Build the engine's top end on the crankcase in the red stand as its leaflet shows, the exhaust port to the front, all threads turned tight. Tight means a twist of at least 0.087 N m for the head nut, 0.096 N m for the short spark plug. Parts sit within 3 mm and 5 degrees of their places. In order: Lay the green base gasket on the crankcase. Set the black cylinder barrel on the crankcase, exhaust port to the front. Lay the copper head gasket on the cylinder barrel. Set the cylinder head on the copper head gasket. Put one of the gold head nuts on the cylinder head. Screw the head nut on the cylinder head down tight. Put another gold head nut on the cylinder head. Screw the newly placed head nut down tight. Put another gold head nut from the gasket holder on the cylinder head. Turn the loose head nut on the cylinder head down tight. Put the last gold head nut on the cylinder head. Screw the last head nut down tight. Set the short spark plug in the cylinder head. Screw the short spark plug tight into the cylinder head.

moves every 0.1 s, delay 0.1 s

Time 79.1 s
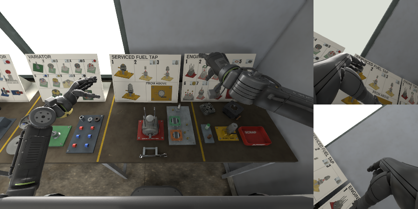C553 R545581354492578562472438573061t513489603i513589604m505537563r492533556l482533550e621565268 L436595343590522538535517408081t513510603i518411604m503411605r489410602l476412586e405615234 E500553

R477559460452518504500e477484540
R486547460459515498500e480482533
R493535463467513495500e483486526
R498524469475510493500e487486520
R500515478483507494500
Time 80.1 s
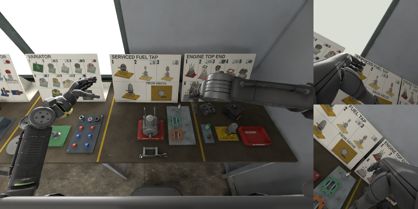C553 R538605334500600500499500600061t513489603i513589604m505537563r492533556l482533550e611558286 L436594343590522538535517408081t513510603i518411604m503411605r489410602l476412586e405615234 E500553

hold
hold
hold
R501499498
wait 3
R498516499t500501500i500499500e496499504
R496533499t500506501i500494501e494499507
R494552499t500509499i500489497e489505511
R493562499t500512494i500485489
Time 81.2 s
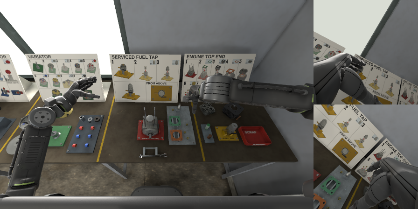C553 R538609334500600500499500600058t513492604i513586604m505537563r492533556l482533550e610557286 L436594343590522538535517408081t513510603i518411604m503411605r489410602l476412586e405615234 E500553

R493568498t500513488i500487487
R492570498t500511488i500490490
R492571497500500500500t501511492i501490496e482535508
R492570497t501511497i501490500
R494562498i501495500
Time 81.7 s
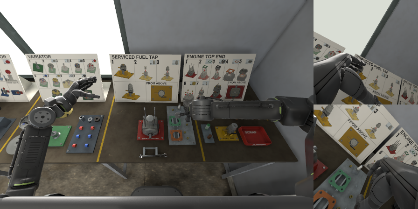C553 R535634334500600500499500600028t513511592i513565591m505537563r492533556l482533550e605567290 L436594343590522538535517408081t513510603i518411604m503411605r489410602l476412586e405615234 E500553

R496552498t500503499i501495500
R498534498
hold
R500507498t500502500
Rt500503500
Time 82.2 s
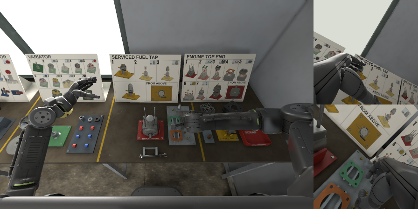C553 R533653333500600500499500600017t514518590i515557591m505537563r492533556l482533550e600577291 L436595343590522538535517408081t513510603i518411604m503411605r489410602l476412586e405615234 E500553

Rt501504500
Rt500503499i500496498m500500499r500501499l500500499
R499501500t500502500i499500500m501500500r500501500l500501500
R494509504t500503499i500497499m500500499r500500499l500500499
R488517508t500500501i500502501m500500501r500500501l500500501
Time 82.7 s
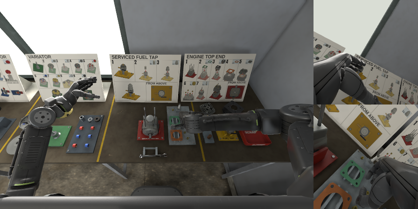C553 R533653333500600500498500600011t514522590i515555591m505537562r492534555l482533550e600577291 L436595343590522538535517408081t513510603i518411604m503411605r489410602l476412586e405615234 E500553

R486521510
R487521509
R491519506
R494518503l500500499
R497516501r500500499
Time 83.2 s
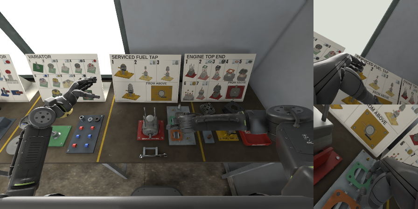C553 R528661337500600500498500600012t514522591i515557591m505536563r492534556l482533551e593583293 L436595343590522538535517408081t513510603i518411604m503411605r489410602l476412586e405615234 E500553

R499516500
R500511499
hold
hold
Rt501503500i500497500
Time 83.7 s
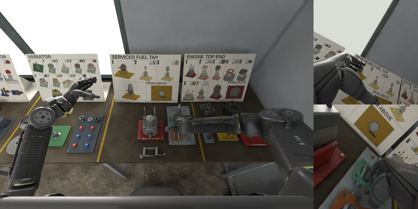C553 R528666337500600500498500600012t514522591i515557591m505536563r492534555l482533550e592585293 L436595343590522538535517408081t513510603i518411604m503411605r489410602l476412586e405615234 E500553

Rt500505500i500495500
hold
Rt500503500i500495500
Ri500495500
Rt500501500i500495500
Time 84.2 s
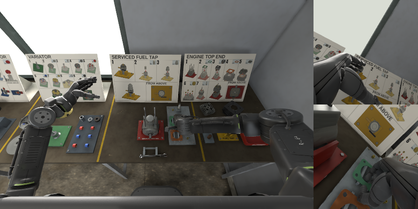C553 R528666337500600500498500600005t514527591i515552592m505536563r492534555l482533550e592585292 L436595343590522538535517408081t513510603i518411604m503411605r489410602l476412586e405615234 E500553

Rt500502500i501495500
Rt500503500i501495500
Rt500499499i500499499
Rt500502498i500497498m500500499
Rt501503497i501496497m500500497r500500497l501500498
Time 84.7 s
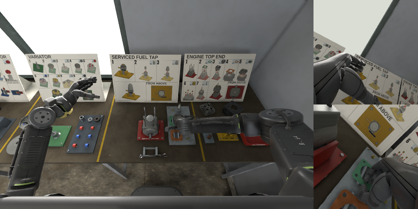C553 R528666337500600500498500600002t514528591i516547592m505536563r492534555l482533550e592585293 L436595343590522538535517408081t513510603i518411604m503411605r489410602l476412586e405615234 E500553

Rt501504498i501497498
Rt501504499i501496499m500500497
Rm500500497r500500498l501500498
Rr500500498
Rm500500497r500500498l500500498
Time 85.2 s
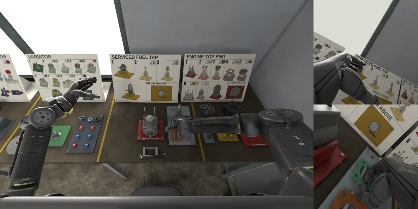C553 R528666337500600500498500600000t515528590i516546592m505537558r492534552l483533547e592585293 L436595343590522538535517408081t513510603i518411604m503411605r489410602l476412586e405615234 E500553

hold
Ri500497498m500500498r500501498l500501498
hold
Rm500501498
R500496499
R500490499
R500479500r500501499l500501499
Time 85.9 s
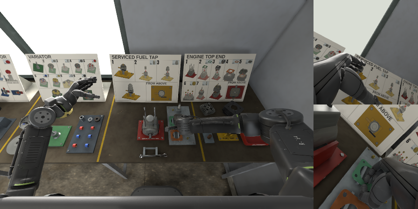C553 R528665337500600500498500600001t515529590i516546592m505538554r492534549l482534544e592585293 L436595343590522538535517408081t513510603i518411604m503411605r489410602l476412586e405615234 E500553

R500470499
R500466499500495501500
R499467499500490501500e513478502
R498471499500483501500e514476501
R498475500501479501500e513476501
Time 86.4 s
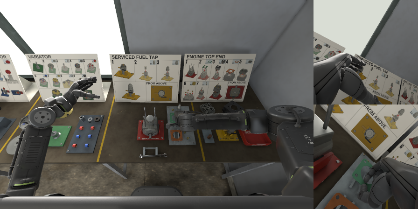C553 R528656337500600500495500600000t515529590i516546591m505538554r492535548l482535543e595580293 L436595343590522538535517408081t513510603i518411604m503411605r489410602l476412586e405615234 E500553

R497477500501476501500
R498477500501474501500t500504498i501496498
R497476499501474501500
R497475500501474501500
R497475500501474501500t500502500i500497499
